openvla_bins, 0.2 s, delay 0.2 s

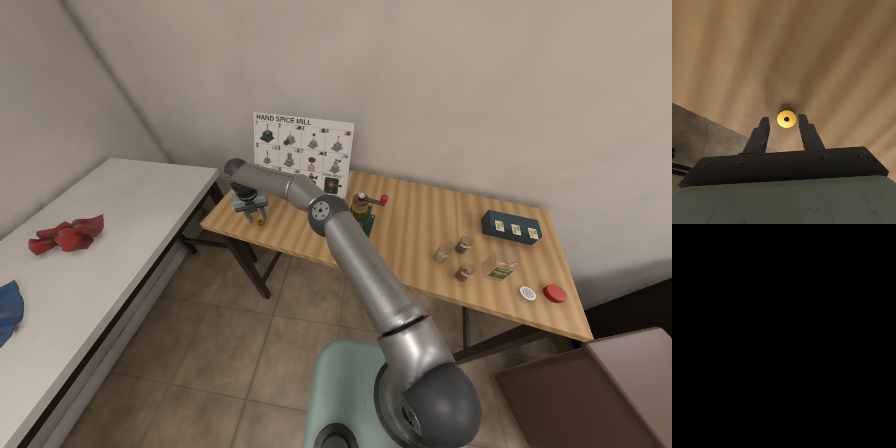R -301 -23 863, 0 62 78, 95 -24 19, 41. Base. Head 9 51. Camera 695, 0 -63 -78

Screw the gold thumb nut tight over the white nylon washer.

129 130 130 128 128 128 95 128 128 128 128 128
